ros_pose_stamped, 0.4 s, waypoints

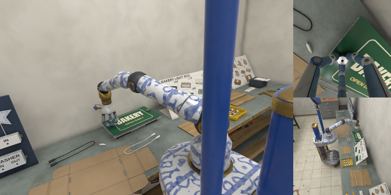R 679 168 74, 1 0 -100, 20 -98 0, 20, tips 0 -17 146, 16 10 146, -16 9 146. Base. Camera -248 418 594, 81 -47 -36, -53 -84 -10
pose: {position: {x: 0.6787, y: 0.1679, z: 0.0736}, orientation: {x: -0.995, y: -0.101, z: -0.004, w: 0.001}}
gripper: {position: 0.0203}
thumb: {thumb_x: 0.0000, thumb_y: -0.0170, thumb_z: 0.1463}
index: {index_x: 0.0158, index_y: 0.0103, index_z: 0.1464}
middle: {middle_x: -0.0163, middle_y: 0.0089, middle_z: 0.1462}
base: {forward: 0.0000, left: 0.0000, turn_left: 0.000}

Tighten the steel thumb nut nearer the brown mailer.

pose: {position: {x: 0.6788, y: 0.1690, z: 0.0733}, orientation: {x: -0.941, y: 0.339, z: -0.008, w: -0.001}}
gripper: {position: 0.0057}
thumb: {thumb_x: 0.0000, thumb_y: -0.0008, thumb_z: 0.1384}
index: {index_x: -0.0022, index_y: -0.0022, index_z: 0.1359}
middle: {middle_x: 0.0037, middle_y: -0.0031, middle_z: 0.1342}
